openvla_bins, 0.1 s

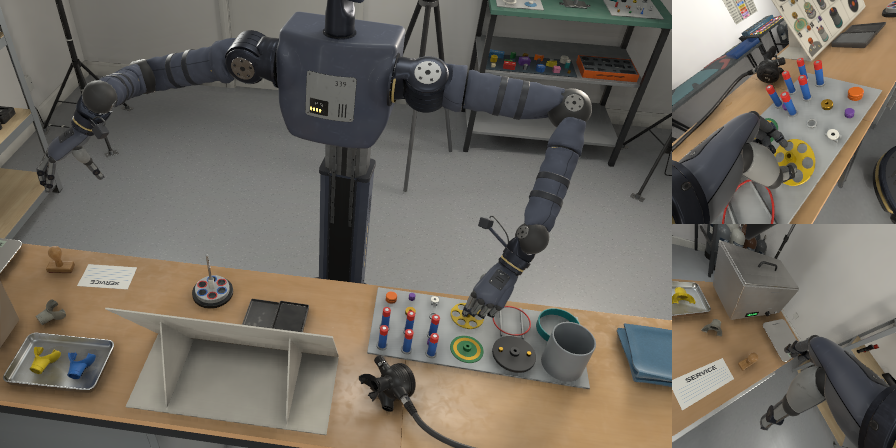R -624 -103 1418, -3 75 66, -91 26 -34, 96, tips 15 -12 123, 21 106 124, 4 106 125, -13 107 122, -28 104 102. L 318 198 1412, -24 62 75, 58 -52 62, 15, tips 15 -25 124, 15 -68 125, 6 -43 74, -10 -41 66, -22 -40 59. Base. Camera 1112, 3 -75 -66

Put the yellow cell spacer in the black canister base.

128 128 128 128 128 128 255 128 128 128 128 128 128 128 128 128 128 128 128 128 128 128 128 129 129 128 128 128 23 128 128 128 128 128 128 128 128 128 128 128 128 128 128 128 128 128 128
